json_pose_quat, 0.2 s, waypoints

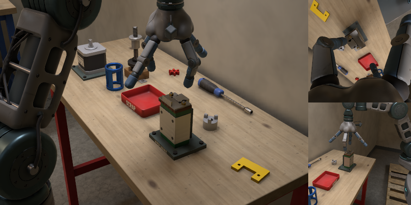R 592 51 1012, 0 0 -100, -23 97 0, 101, tips 0 -59 158, 124 0 138, 0 62 158, -124 0 138. Camera 147 -634 1396, 44 75 -50, 86 -51 -1
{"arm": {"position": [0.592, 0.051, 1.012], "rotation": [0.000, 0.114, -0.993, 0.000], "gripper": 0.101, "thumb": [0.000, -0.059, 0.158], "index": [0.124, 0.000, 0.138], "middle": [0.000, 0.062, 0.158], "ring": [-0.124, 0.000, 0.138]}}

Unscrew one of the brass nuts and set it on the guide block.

{"arm": {"position": [0.594, 0.051, 1.008], "rotation": [0.000, 0.005, -1.000, 0.000], "gripper": 0.081, "thumb": [0.000, -0.047, 0.158], "middle": [0.000, 0.051, 0.158]}}
